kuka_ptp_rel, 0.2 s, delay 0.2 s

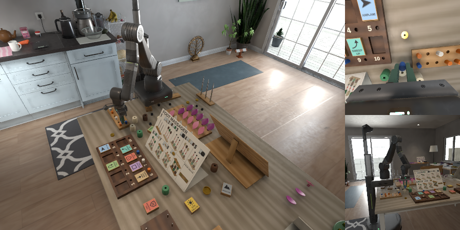R joints 50 44 102 0 34 40, 281 -365 124, -1 0 -100, -100 -1 1, 18. Torso joints 532. Base. Camera 1301 -629 1042, -63 42 -65, 53 84 3

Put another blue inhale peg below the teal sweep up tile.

PTP_REL {A1 -4.41, A2 3.35, A3 -6.05, A4 -0.30, A5 2.61, A6 4.89}
GRIP(0.0)
